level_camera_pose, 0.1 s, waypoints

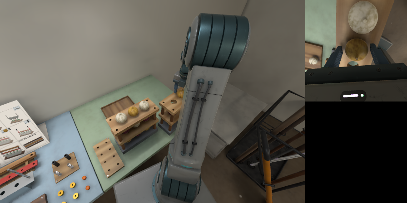R 167 512 545, 0 100 0, 84 0 -54, 66. Base. Camera 772, 0 73 68, 100 0 0
R542628386500600500584500446066 B500500500

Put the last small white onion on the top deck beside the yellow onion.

R539618384500600500585499447066
